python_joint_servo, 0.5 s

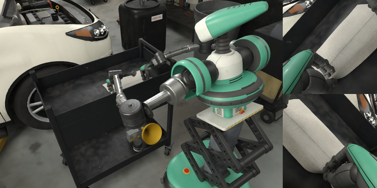R joints 95 -1 -89 90 42 -82 78, 498 185 786, 1 1 -100, 97 25 2, 0, tips 14 37 125, 22 49 125, 4 50 126, -13 47 122, -28 49 109. L joints -34 79 45 117 77 -50 5, 494 388 786, 2 0 -100, -96 26 -2, 0, tips 17 -36 125, 24 -52 125, 8 -49 126, -12 -47 122, -28 -49 110. Torso joints 131. Camera -521 812 1630, 67 -39 -63, -53 -85 -3
right.servo_j([1.657, -0.020, -1.549, 1.569, 0.729, -1.439, 1.365])
right.gripper.move(0.000)
right.move_thumb(0.014, 0.037, 0.125)
right.move_index(0.022, 0.049, 0.125)
right.move_middle(0.004, 0.050, 0.126)
right.move_ring(-0.013, 0.047, 0.122)
right.move_little(-0.028, 0.049, 0.109)
left.servo_j([-0.594, 1.377, 0.782, 2.049, 1.351, -0.869, 0.095])
left.gripper.move(0.000)
left.move_thumb(0.017, -0.036, 0.125)
left.move_index(0.024, -0.052, 0.125)
left.move_middle(0.008, -0.049, 0.126)
left.move_ring(-0.012, -0.047, 0.122)
left.move_little(-0.028, -0.049, 0.110)
torso.move(0.131)

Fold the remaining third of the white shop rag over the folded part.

right.servo_j([1.672, -0.008, -1.532, 1.565, 0.771, -1.426, 1.352])
right.move_thumb(0.020, 0.073, 0.107)
right.move_index(0.018, 0.030, 0.116)
right.move_middle(0.005, 0.039, 0.120)
right.move_little(-0.027, 0.049, 0.109)
left.servo_j([-0.583, 1.400, 0.787, 2.031, 1.390, -0.893, 0.089])
left.move_thumb(0.020, -0.074, 0.106)
left.move_index(0.019, -0.036, 0.117)
left.move_middle(0.005, -0.037, 0.120)
left.move_ring(-0.013, -0.047, 0.122)
